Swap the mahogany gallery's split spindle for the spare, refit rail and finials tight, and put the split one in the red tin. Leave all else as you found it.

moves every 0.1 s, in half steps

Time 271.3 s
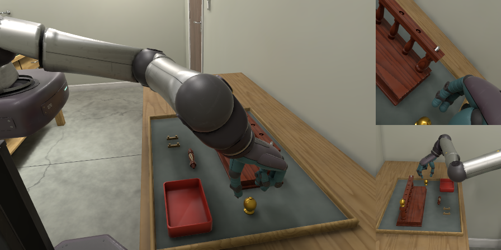C529 R532581332500600500591500542040t515520624i523574626m507574625r490540566l478539559e477539399

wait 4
R499498501
hold
hold
hold
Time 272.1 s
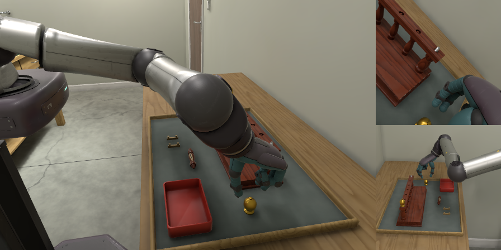C529 R532581333500600500591500542040t515520624i523574626m507574625r490540566l478539559e477539399

R500520497t500502500i500498500m500498500
R501540496499500501500t500505500m500499500
R501552496t500501500m500498500
R500548497t500506499i500497500m500498500r500500499e493526496
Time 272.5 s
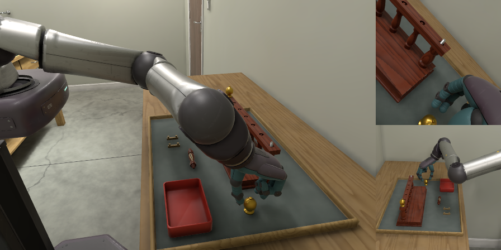C529 R532587332500600499591501542035t515522624i523572625m507573625r490540566l478539559e477541399

R499534499t500505500i500495500m500496500r500501500
R497520500t500510500i500489500m500489500r500500501
Rt500502500i500498500m500499500r500500501
Rt501512497i499494498m500495498r500500498l501500499
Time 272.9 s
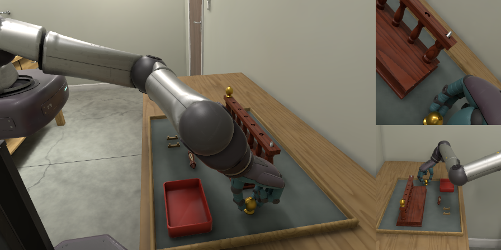C529 R532591332500600499591501542023t515529624i523566626m507567625r490540566l478539559e476544399

Rt502520493i499491497m499492497r500500497l501500497
Ri499489497m499491497r500500497
Rt502518494i499489497m499491497r500500497l501500497
Rt502518494i498488497m500491497r500500497
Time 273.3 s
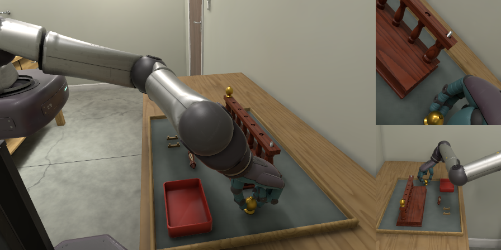C529 R532591332500600499591501542018t515532624i524564625m506565624r490540562l479539556e476544399

R499490499t502519494r500500497l500501498
R499474499t502520493m500491497r500500497l500500498
R499454499i499488496l500500498
R500434500t502521492m500490496r500501497l500501498e510472498
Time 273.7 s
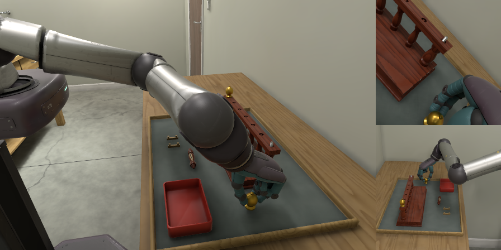C529 R532587332500600499591501542018t515532624i524564625m506565625r490540559l479540553e477542399

R499428501e510470498
R497436500t503522492l500501499e510474496
R497454500r499501499l500501499
hold
